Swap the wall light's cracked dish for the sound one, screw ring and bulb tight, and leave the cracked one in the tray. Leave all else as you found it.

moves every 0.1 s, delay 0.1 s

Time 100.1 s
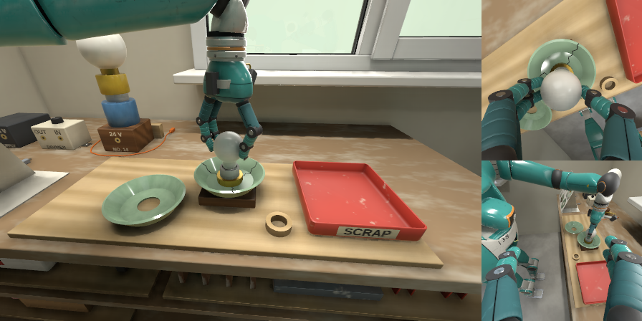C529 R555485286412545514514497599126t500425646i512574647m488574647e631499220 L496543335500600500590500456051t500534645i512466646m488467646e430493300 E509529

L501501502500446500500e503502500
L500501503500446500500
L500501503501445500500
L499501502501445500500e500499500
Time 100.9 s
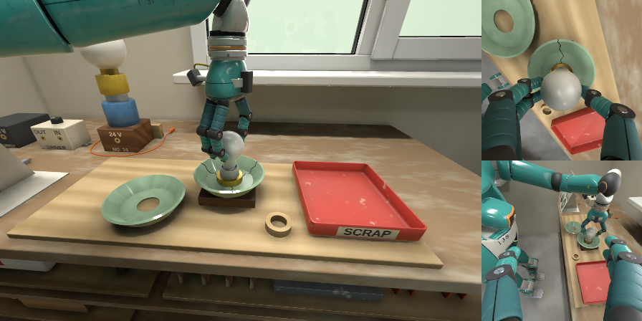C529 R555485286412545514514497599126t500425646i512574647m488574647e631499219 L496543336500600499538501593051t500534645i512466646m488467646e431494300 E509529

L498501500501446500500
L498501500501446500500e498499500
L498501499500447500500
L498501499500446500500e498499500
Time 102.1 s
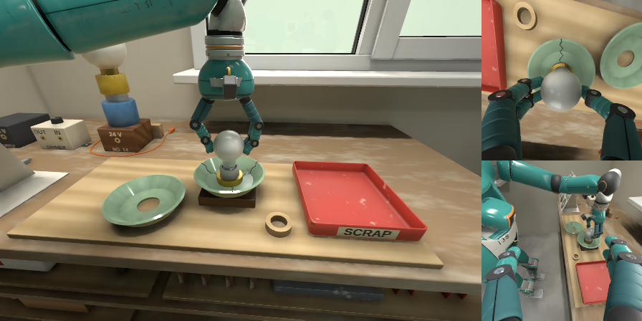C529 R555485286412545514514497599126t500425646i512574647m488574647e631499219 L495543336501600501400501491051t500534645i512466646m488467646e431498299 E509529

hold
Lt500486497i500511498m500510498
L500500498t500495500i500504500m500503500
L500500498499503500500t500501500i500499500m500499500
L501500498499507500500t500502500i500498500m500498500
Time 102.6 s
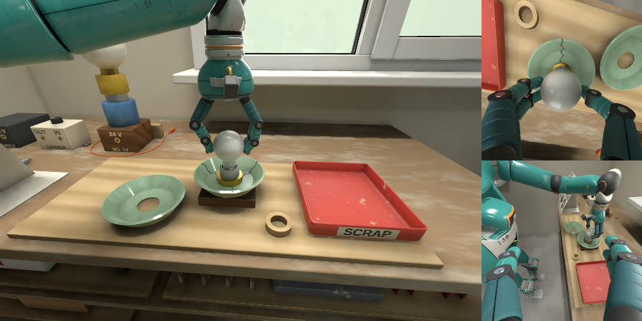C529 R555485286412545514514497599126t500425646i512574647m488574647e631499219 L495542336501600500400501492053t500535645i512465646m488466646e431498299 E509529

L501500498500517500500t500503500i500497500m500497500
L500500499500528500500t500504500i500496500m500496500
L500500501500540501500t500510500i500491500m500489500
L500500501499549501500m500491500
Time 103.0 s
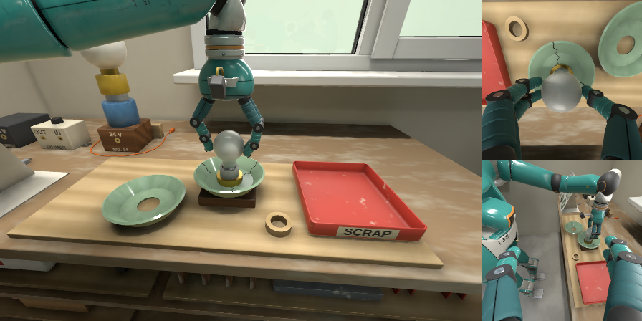C529 R555485286412545514514497599126t500425646i512574647m488574647e631499219 L496543335500600500405500532062t500540645i512461646m488461646e430495300 E509529

L500499501499553500500
L500499501500553500500t500502500
L501499501500552500500
L501499501499553500500
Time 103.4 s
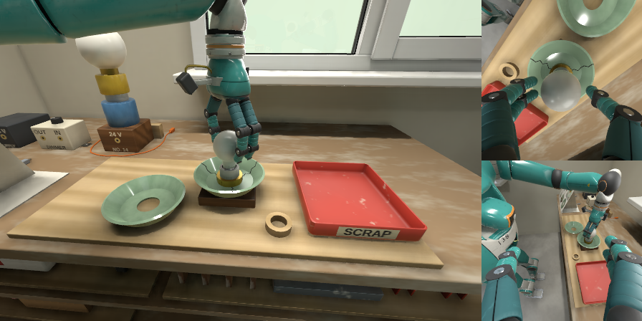C529 R555485286412545514514497599126t500425646i512574647m488574647e631499219 L496542336500600500457500590074t500547645i512455646m488455646e429491301 E509529

L501500501499553500500
L501500501500552500500
L500500500500553500500
L500499500500553500500
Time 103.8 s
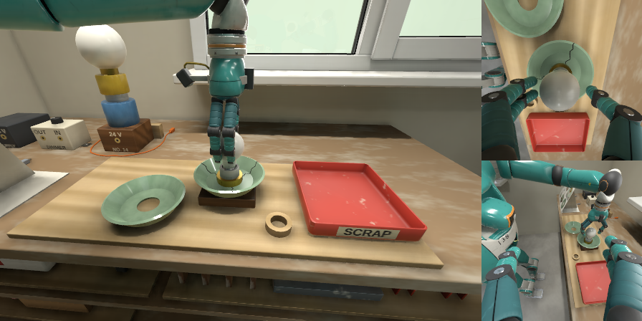C529 R555485286412545514514497599126t500425646i512574647m488574647e631499219 L496542336500600499535501594074t500547645i512455646m488455646e429487302 E509529

L500499500500553500500
L500500500500552500500
L501500499500553500500
L501500499500553501500
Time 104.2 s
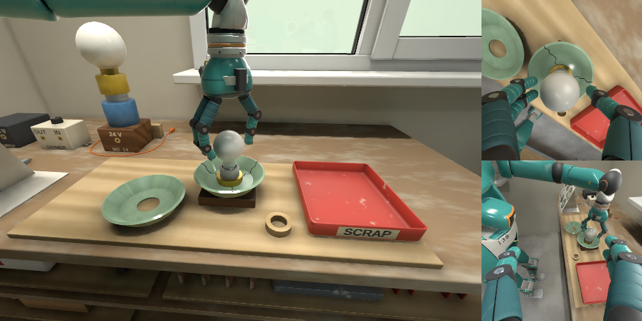C529 R555485286412545514514497599126t500425646i512574647m488574647e631499219 L496542336500600500592500540074t500547645i512455646m488455646e429484302 E509529

L500500500500553501500
L499500500499552500500
L500500500499553500500
L500500500500553500500
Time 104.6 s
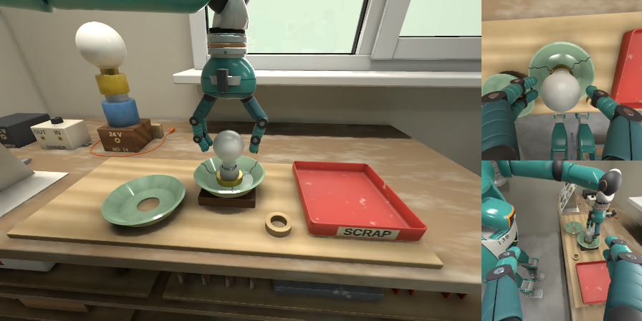C529 R555485286412545514514497599126t500425646i512574647m488574647e631499219 L496542336500600500592500461074t500547645i512455646m488455646e429482303 E509529

L500500499500553500500
L499500499500552500500
L499500500500552501500
L500500501500553501500
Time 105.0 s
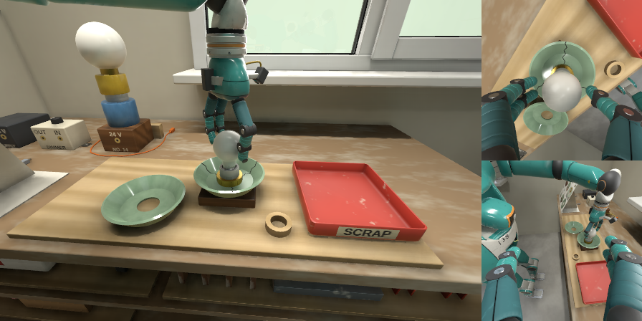C529 R555485286412545514514497599126t500425646i512574647m488574647e631499219 L496542335500600501536501407074t500547645i512455646m488455646e428480303 E509529

L500499500499553500500
L499500500499551500500
L499500500500542500500
L500500500500532500500
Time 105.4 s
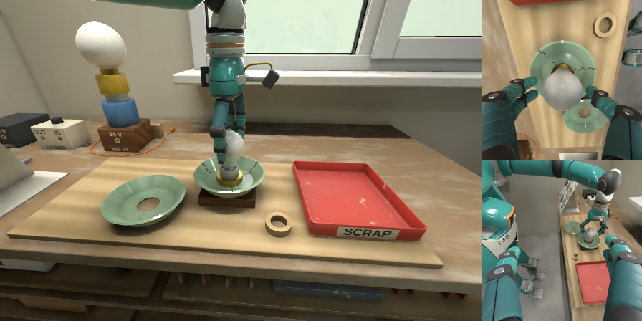C529 R555485286412545514514497599126t500425646i512574647m488574647e631499219 L496542335500600501463501407074t500547645i512455646m488455646e427478303 E509529

L500500500500518500500
hold
hold
Lt500495500i500505500m500505500
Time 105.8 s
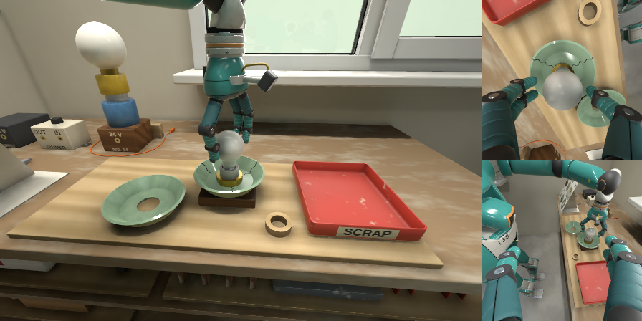C529 R555485286412545514514497599126t500425646i512574647m488574647e631499219 L496542335501600501449501414074t500546645i512455646m488455646e427478303 E509529

Lt500488500i500512500m500512500
Lt500488500i500512500m500512500
Lt500488500i500512500m500512500
Lt500501500i500512500m500512500
Lt500499500i500501500m500500501
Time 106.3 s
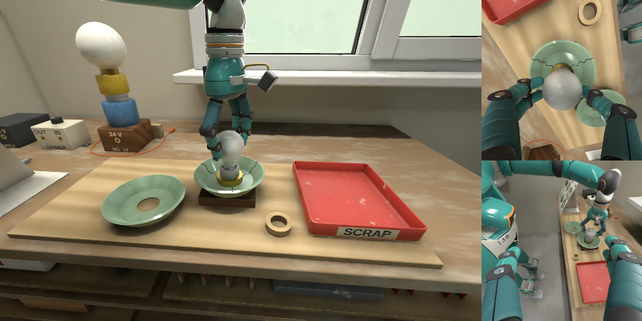C529 R555485286412545514514497599126t500425646i512574647m488574647e631499219 L496542335501600500449501414054t500537646i512466647m488466646e427478303 E509529

Lt500492498i500504499m500503499
Lt500483497i500507498m500507498
L500500500500499500500t500479495i500512497m500512497
L500500500500490500500t500481496i500513497
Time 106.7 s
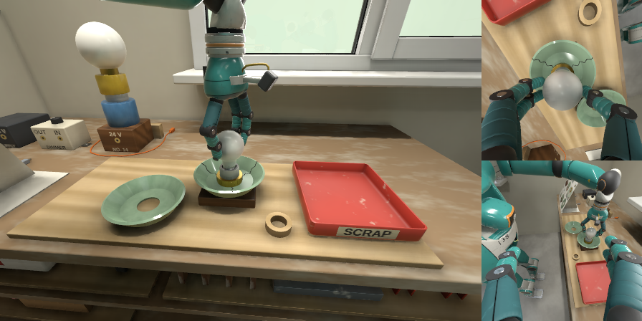C529 R555485286412545514514497599126t500425646i512574647m488574647e631499219 L496542335501600500449501414052t500537645i512467647m488467647e427478303 E509529

L500500500500479500500t500481496i500514497m500514497
L501501500500465500500
L501501500500453500500e502507500
L501501500500448500500t500481496
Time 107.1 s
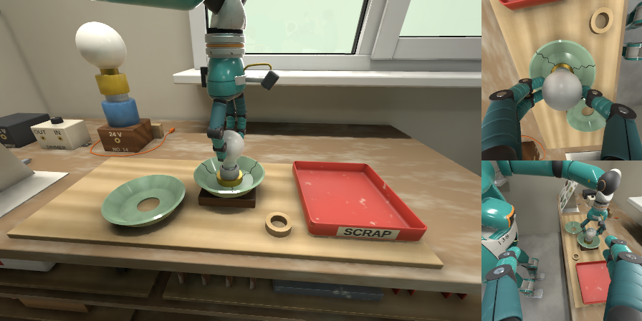C529 R555485286412545514514497599126t500425646i512574647m488574647e631499219 L496542335500600500488500401052t500536645i512467646m488468646e428480303 E509529

L501501501500447500500
L501501501500446499500
L501501501501446499500
L501501501501446500500
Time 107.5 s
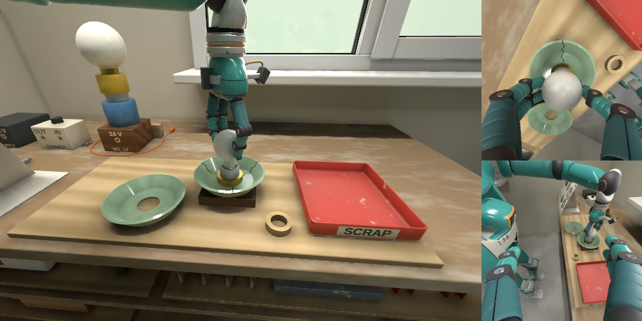C529 R555484286412545514514497599126t500425646i512574647m488574647e631499220 L496542335500600500564500423051t500536645i512467646m488468646e428481303 E509529

L502501501500446500500
L502501502500447500500
L501501502501447500500
L501501502501446500500
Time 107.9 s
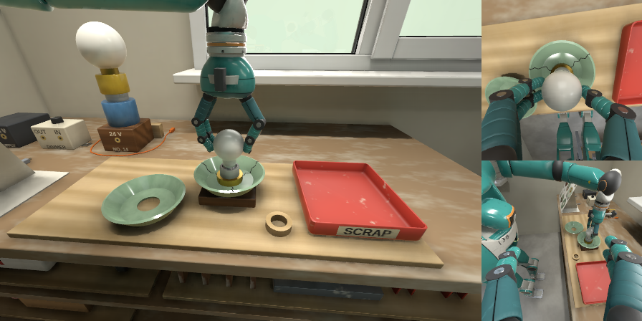C529 R555484286412545514514497599126t500425646i512574647m488574647e631499220 L496542335500600500600500493051t500535645i512467646m488467646e428483303 E509529

L501501502501446500500e502509498
L500502502501447500500
L500502502500446499500
L500502502500446499500
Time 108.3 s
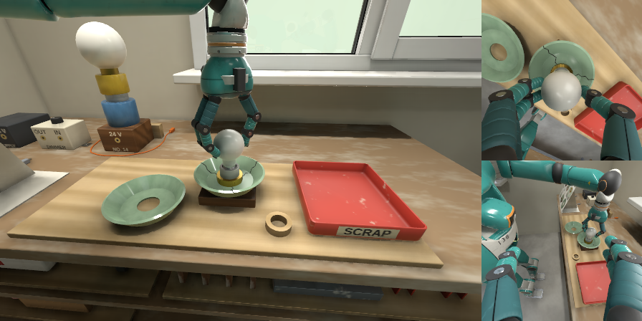C529 R555485286412545514514497599126t500425646i512574647m488574647e631499220 L496542335500600500573500568051t500535645i512466646m488467646e429486302 E509529

L500502502501445500500
L500502502501446500500
L499502501500446500500
L499502501500447500500
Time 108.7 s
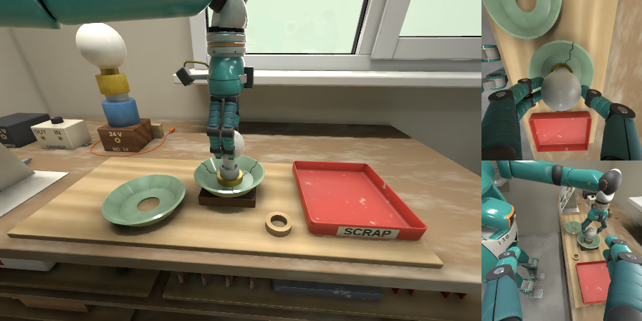C529 R555485286412545514514497599126t500425646i512574647m488574647e631499220 L496542336500600500500500600051t500535645i512466646m488467646e429489302 E509529

L499502501501446500500
L499502501501446500500e502512497
L499502500500446500500
L499502500500447500500
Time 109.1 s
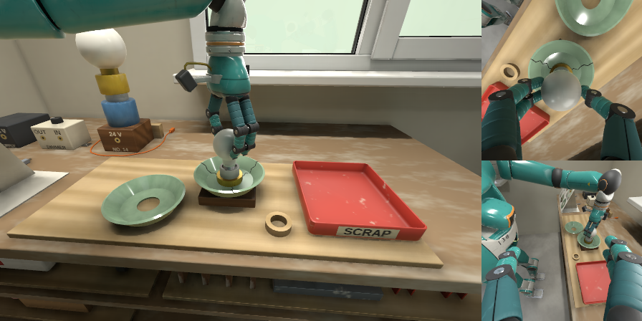C529 R555485286412545514514497599126t500425646i512574647m488574647e631499220 L496542336501600500426501568051t500535645i512466646m488467646e430493301 E509529

L500502500501448500500
L500502500500456500500
L500502500500467500500
L500502500500483501500
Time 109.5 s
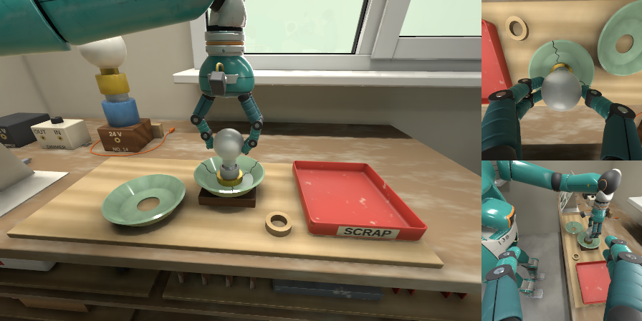C529 R555484286412545514514497599126t500425646i512574647m488574647e631499220 L496541336501600500400501503051t500535645i512466646m488467646e431496300 E509529

L500503500500495501500
L500503500500499500500
hold
R500501501499501499500 L500502500t500487497i500511498m500511498
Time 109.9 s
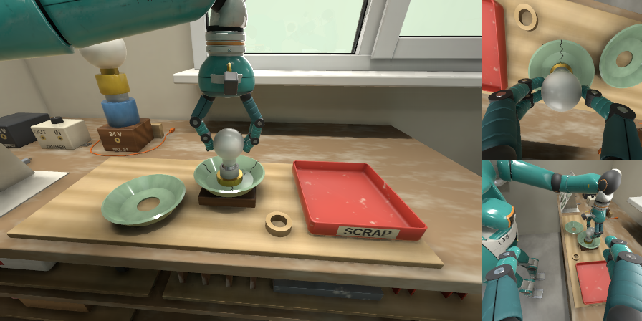C529 R555485286412545514514497599126t500425646i512574647m488574647e631499220 L496541336501600500400501493051t500535645i512467646m488467646e431496299 E509529

R499507505496504496500 L500501500t500496500i500504500m500504500
R497513510492508491500 Lt500501500i500499500m500499500
R495520515489513487500 L500501500500502500500t500502500i500498500m500498500
R494525519487517484500 L499501500500506500500t500503500i500496500m500496500
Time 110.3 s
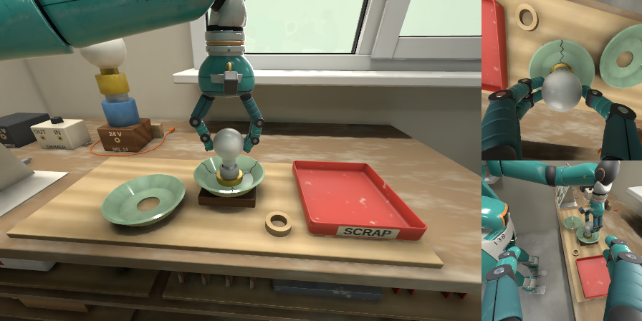C529 R554489289418555517523503597126t500425646i512574647m488574647e633492222 L496541336501600500400501493054t500537645i512466646m488466646e431496299 E509529

R494527520487520483500 L499500500500517500500t500503500i500496500m500496500
R494527520488522483500 L500499501500528501500t500509500i500490500m500490500
R494528520490524483500 L500499501499540501500
R494529521491525484500 L500500500499549500500t500506500
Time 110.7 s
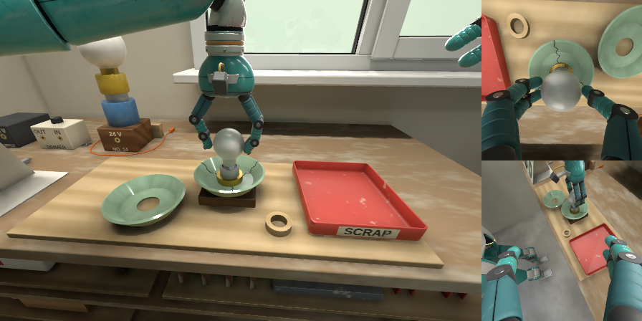C529 R552501298442577526554512584126t500425646i512574647m488574647e632482232 L496541336500600500403500525066t500543645i512459646m488460646e430493300 E509529

R493529520493526485500 L500500500500552500500
R493528520496527485500 L500500500500552500500
R493528520499527486500 L501500501499553500500
R493526519500525487500 L501500501499553500500
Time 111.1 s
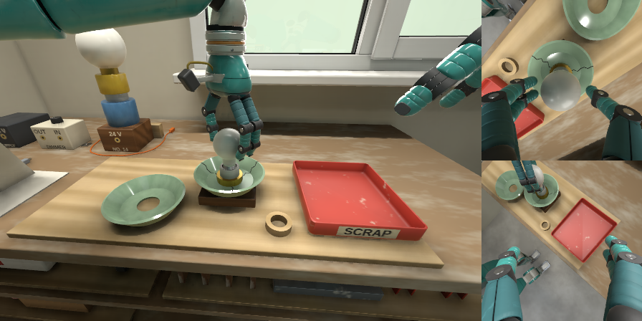C529 R549515307474590536584502555126t500425646i512574647m488574647e623484248 L496541336500600500450500587074t500547645i512455646m488455646e429490301 E509529

R495520515501519490500 L501500500500552500500
R496515510502514493500 L500500500500553500500
R498508505502508497500 L500499500500554500500
L500500500500553500500
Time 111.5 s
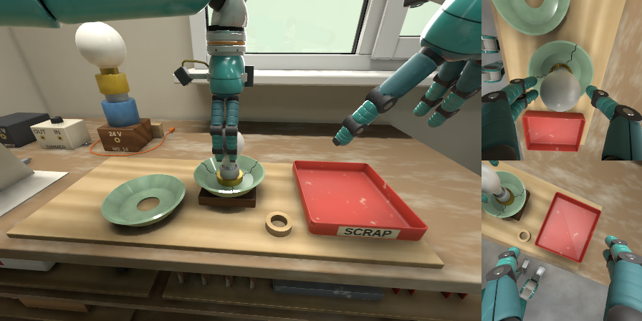C530 R548523313496591541595490531126t500425646i512574647m488574647e615487257 L496541336500600500528500596074t500547645i512455646m488455646e429486302 E509529

L501500499499552501500
L501500499499553501500
L501500500500553500500
L500500500500553500500
